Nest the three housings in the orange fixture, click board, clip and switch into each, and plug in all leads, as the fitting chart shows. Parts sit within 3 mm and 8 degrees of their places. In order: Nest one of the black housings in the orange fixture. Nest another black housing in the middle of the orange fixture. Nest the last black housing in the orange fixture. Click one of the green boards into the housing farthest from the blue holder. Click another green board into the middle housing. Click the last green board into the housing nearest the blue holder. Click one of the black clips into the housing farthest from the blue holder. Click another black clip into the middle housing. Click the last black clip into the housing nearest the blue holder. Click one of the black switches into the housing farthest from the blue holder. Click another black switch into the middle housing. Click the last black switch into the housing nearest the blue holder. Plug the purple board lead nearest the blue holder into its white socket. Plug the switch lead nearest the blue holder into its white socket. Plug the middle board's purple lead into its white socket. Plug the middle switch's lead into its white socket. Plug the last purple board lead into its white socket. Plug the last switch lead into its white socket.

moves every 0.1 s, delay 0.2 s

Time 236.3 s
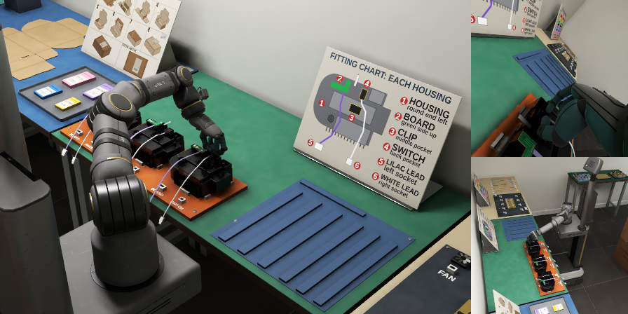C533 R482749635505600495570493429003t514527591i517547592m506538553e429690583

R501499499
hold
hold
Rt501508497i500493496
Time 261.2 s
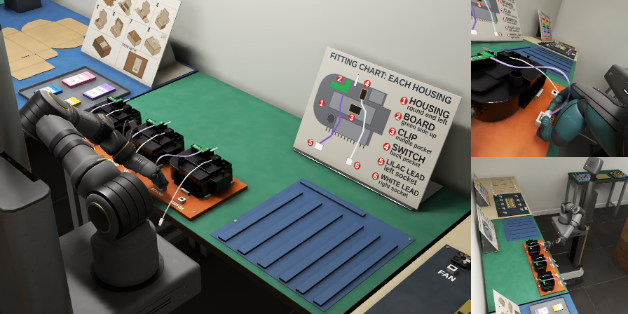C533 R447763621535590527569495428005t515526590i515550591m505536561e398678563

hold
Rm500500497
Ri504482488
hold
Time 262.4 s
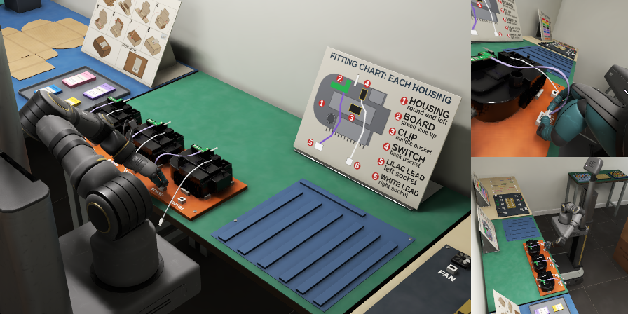C533 R447763622535590527569495428005t515526591i515550591m505537553e399678564

R503506502
R503507502
R503508502
R503508502
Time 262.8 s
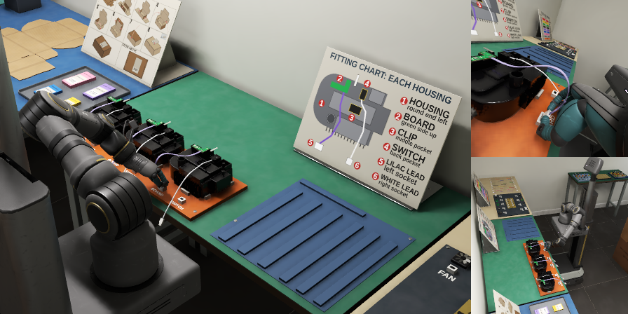C533 R447763622535590527569495428005t516526591i515550591m505537553e399679564

R503509502
R503509502
R503510503
R504509502
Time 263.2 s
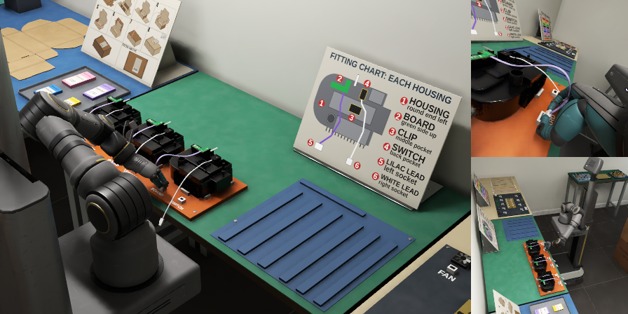C533 R447763622535590527569495428004t516527590i515550591m505537553e399679564

R504508502
hold
hold
R503503502
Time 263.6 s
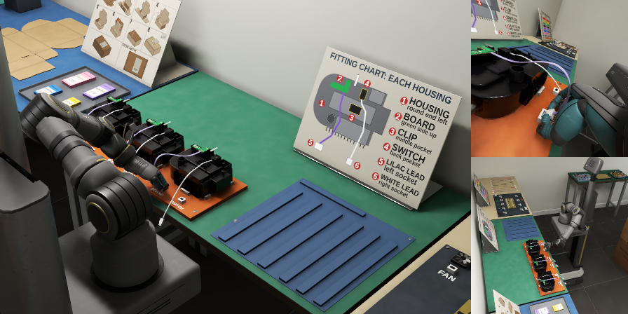C533 R447765622535590527569495428003t516528589i515550591m505537553e398680564

R503500502
R503498502
R503496502
Rt502521487i505478485m500501499
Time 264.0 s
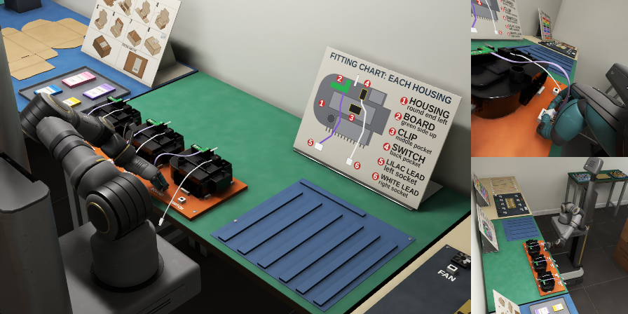C533 R447765622535590527569495428003t516528589i515550591m505537553e398680564

R503498501
hold
hold
hold
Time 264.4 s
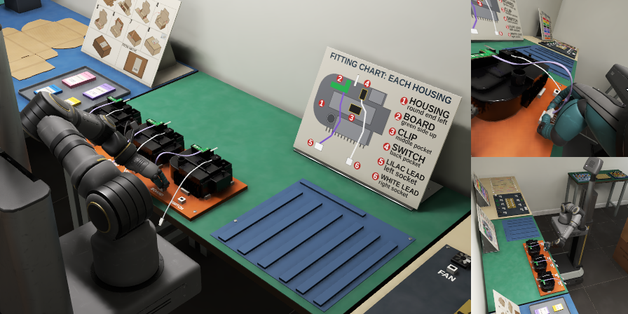C533 R448764622535590527569495428003t516528589i515549592m505538552e399679564

Rt502520488i505480485
Rt501516491i504483489
Rt501513493i503486491
Rt500511495i502487493
Rt500510496i502489494
Rt500509496
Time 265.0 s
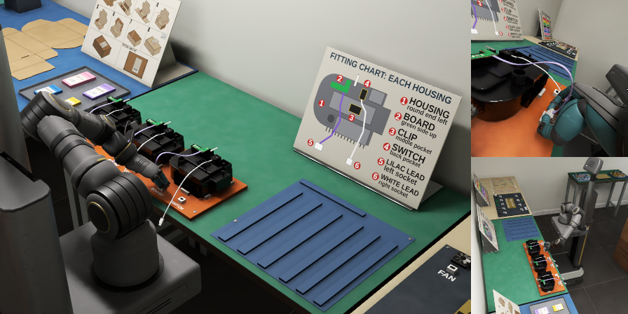C533 R448764622535590527569495428003t516528589i515550592m505538552e399679564

Ri499490495
Rt501509497
R501499500t501508497i502491495
R500494499i502491495
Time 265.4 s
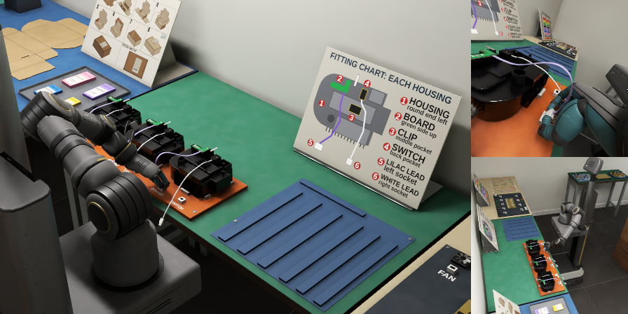C533 R448764622535590527569495428004t514527590i515549592m505538552e399679564

R500488498500500501500
R496482494497500505500t501508497
R492480489493500509500
R488489479490500512500
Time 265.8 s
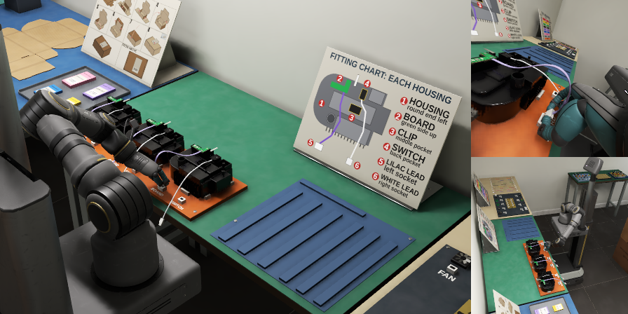C533 R448762622534590527569496428004t514527590i516550592m505538552e399678564

R486501472488500514500i501492496
R486516472487500516500
R488525477487500517500
R492530485488500516500
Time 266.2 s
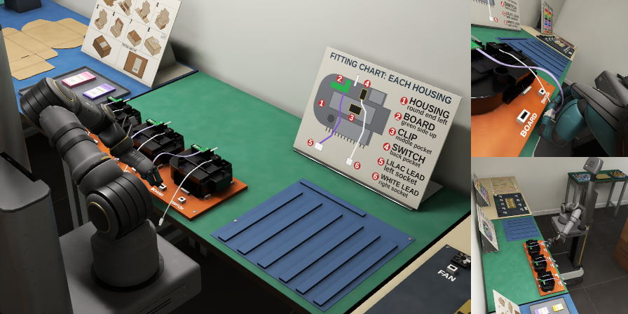C533 R443759614520597516570497428004t514527590i515550592m505538552e402670561

R494531490489500514500
R497525495492500510500
R498517497495500507500
R500508498
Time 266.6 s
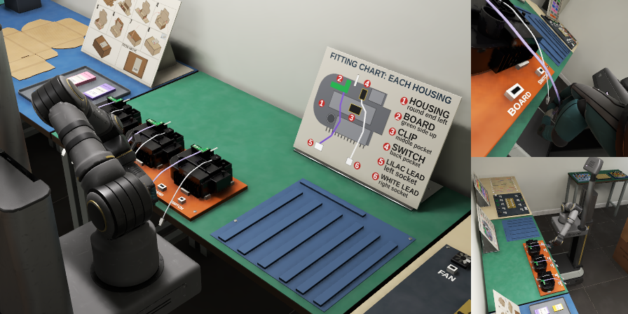C533 R438770608502600501570499429004t514527590i515550592m505538552e406671565

R500503499499500502500
hold
hold
hold
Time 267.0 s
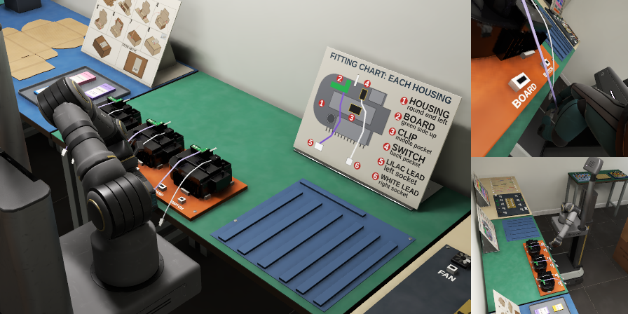C533 R438773608497600498570500429004t514527590i515550592m505538552e408673568

hold
Rt501506498i501493497
Rt500503499i500497499
Rt500499500i500501500
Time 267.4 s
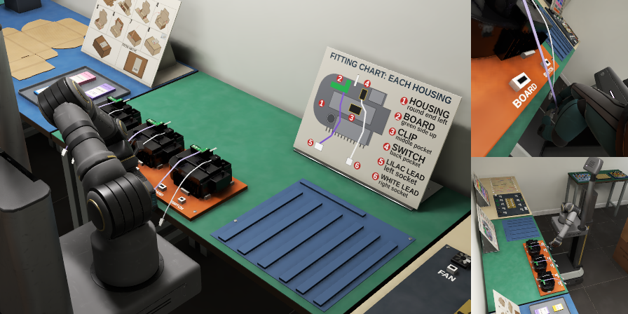C533 R438773608497600498570500429004t514527590i515550592m505538552e408673568

Rt500499500
Rt500498500i500501500
Rt500498500i500502500
Rt500495500i500505499
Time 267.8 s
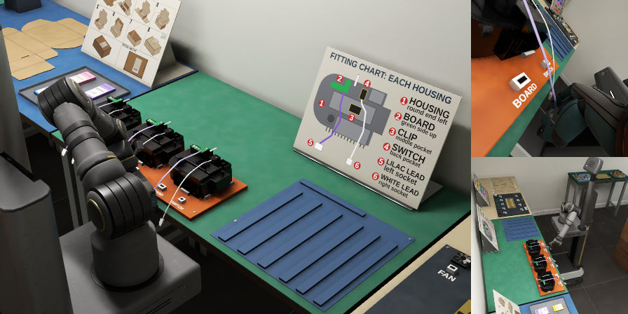C533 R438773608497600498570500429007t514526590i515551593m505538552e408673568

Rt499493501i499508499m500499504
Rt500496500m500498506
Rm500500506
Ri500501500m500500505
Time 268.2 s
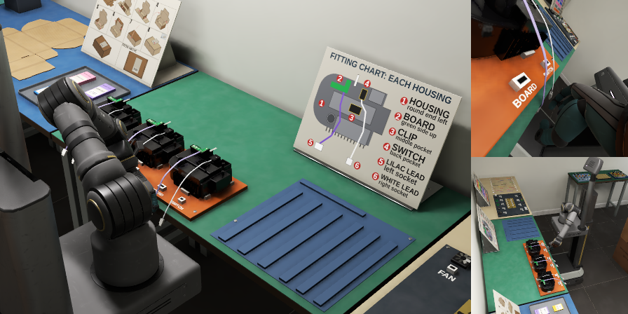C533 R438773608497600498570500429015t514520591i514558592m505537554e408673568

Rm500500504
hold
Rm500500502
hold
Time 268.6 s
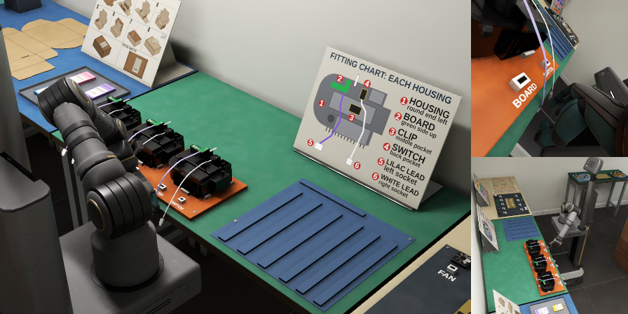C533 R438773608497600498570500429016t514519590i514560592m505537561e408673568

hold
R498496497502500498500t500501500i500499499
R495493493505500495500
R491487489509500491500i500499500
R489482487513501487500
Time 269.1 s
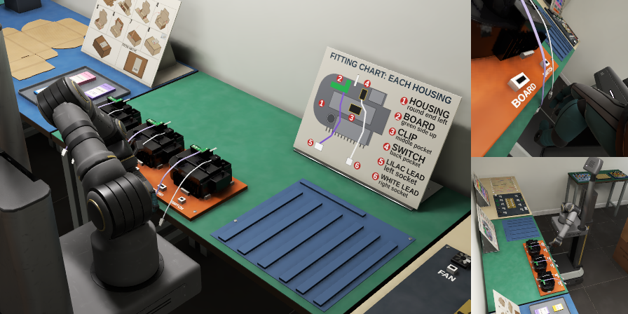C533 R437773607498600499570500428016t514519590i514559591m505537562e408673568

R491477490514501485500
R495475495514500485500
R500479499512500488500
R502484501509500491500
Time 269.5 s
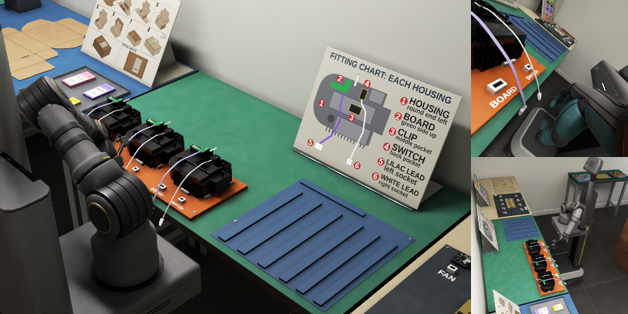C533 R434766604514598514569500428015t514520590i514559592m505537562e401668558

R503491501
R502496501502500497500
R501499500500500499500
hold
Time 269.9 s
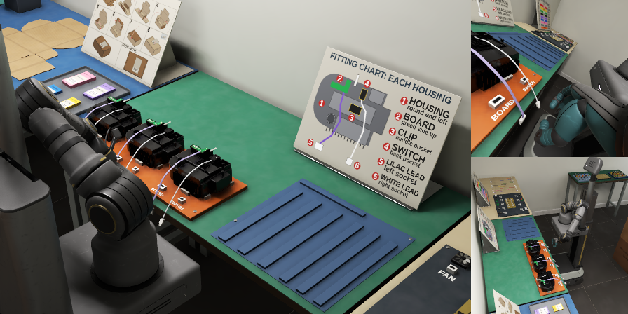C533 R435761604524594524570501428015t514520590i514559592m505537562e397666552

hold
R502505501499500501500
R504511503497500501500
R505520506495499502500
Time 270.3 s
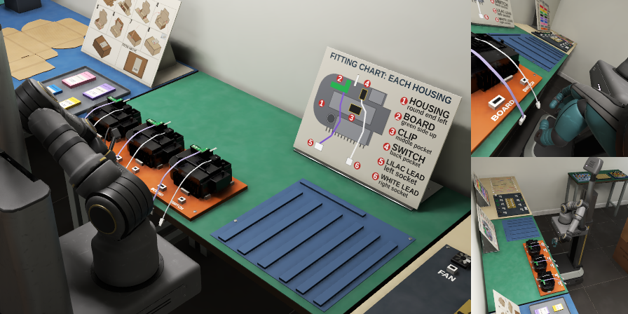C533 R435761604524594524570500428015t514520590i514559592m505537562e397666552

R506525508494499503500
R506524508494499503500
R505518506496499503500
R503510503
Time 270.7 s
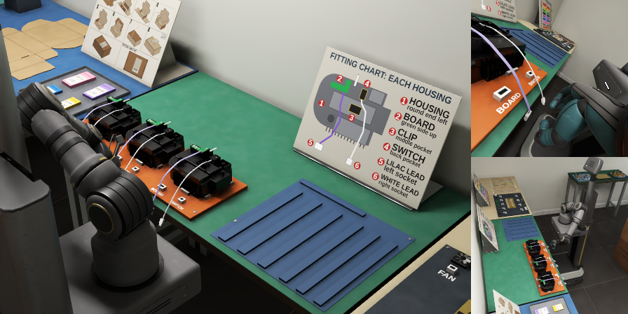C533 R436768607522596518570498429015t514520590i514559592m505537562e397670557

hold
R501500500500500500500
hold
hold
R504504501499500501500
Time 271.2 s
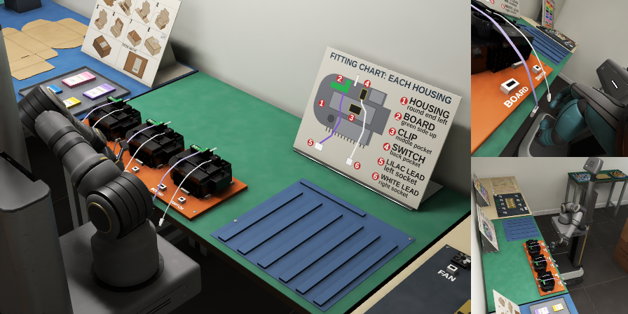C533 R437772608520597516571497429015t514520590i514559592m505537562e398674560

R507508502498500502500
R510512504498500502500
R510512505498500502500
R509509505
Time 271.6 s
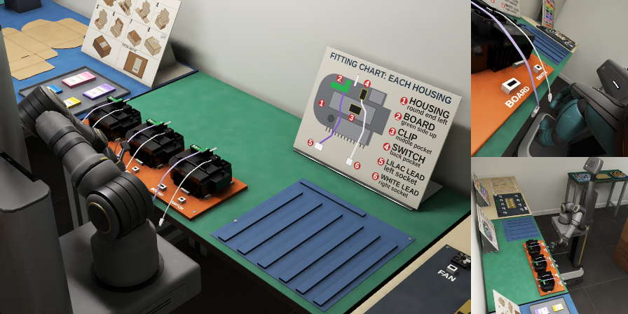C533 R438773608520597515570497429015t514520590i514559592m505537562e399675562

R507505504500500501500
R504502503
hold
hold
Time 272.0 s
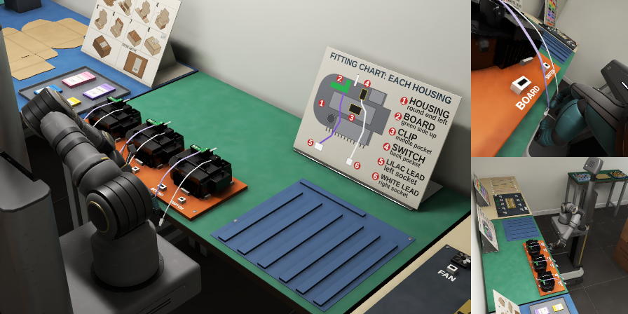C533 R441776610518598513571496429015t514520590i514559592m505537562e400678565

hold
Rt501504500i501495500
hold
Rt500504500i500495500
Ri500495500
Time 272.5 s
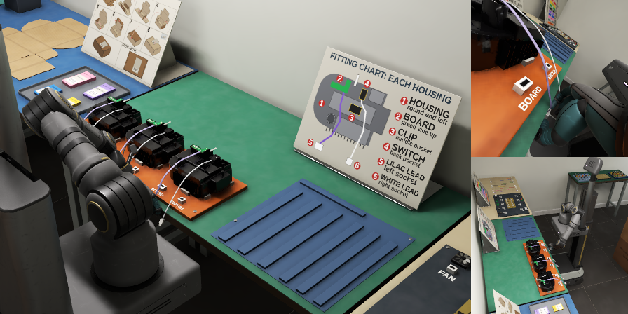C533 R441777610518597513571497429012t514522590i515556592m505537562e401678565

Rt500502500i500495500
Rt500502500i501495500
Rt500499500i500499500
Rt500502499i500497498m500500499
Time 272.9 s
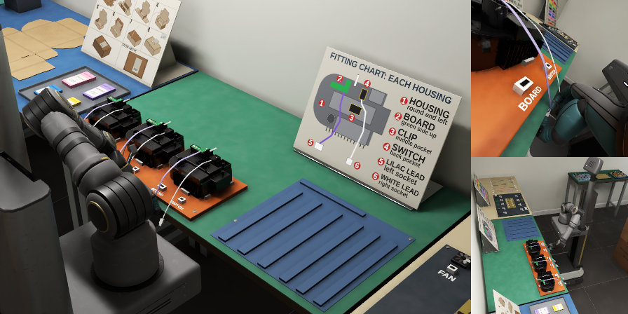C533 R441777610518597513571497429006t514525591i515551592m505537562e401678565

Rt501506497i501494496m500500497
Rt501509496i502492495
Rm500500497
Rt501509496i502491496m500500497
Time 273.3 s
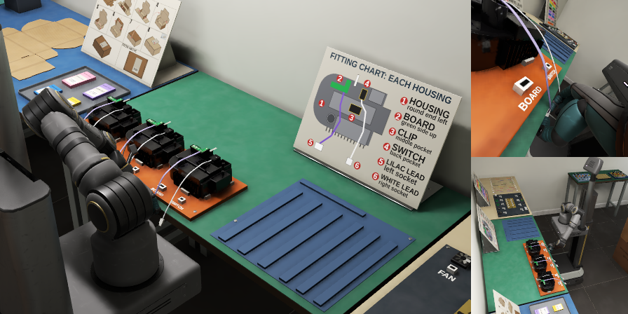C533 R441777610518597513571497429005t514525590i515549591m505537560e401678565

Ri501491496
Rm500500497
hold
hold
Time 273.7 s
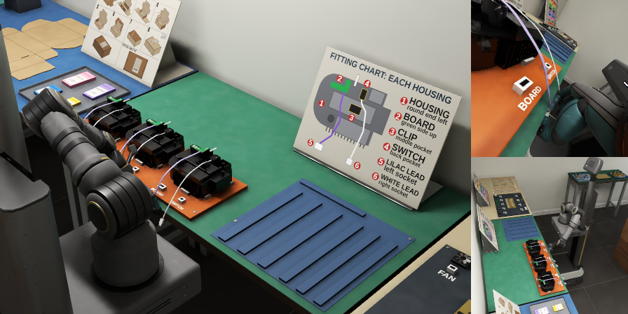C533 R441777610518597513571497429005t515526590i516549592m505537557e401678565

R501496499498500502500t502514493i503486492m500500498
R500491499496500504500t502519489i504482488
R499482498492500508500m500501498
R498476498489501511500t503521488i505481487
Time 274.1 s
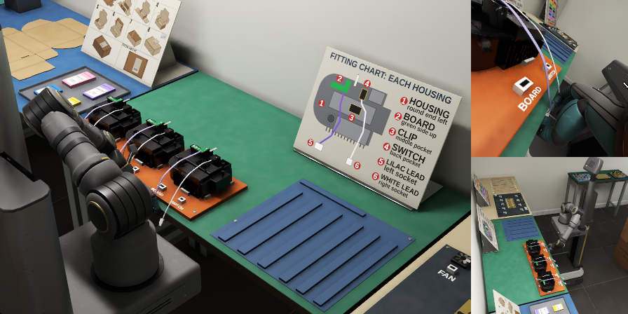C533 R441776610517598512571497429005t515526590i515549592m505537554e401678565

R499472500488501512500
R502471505491501509500
R506472512499500500500
R509475519508500492500
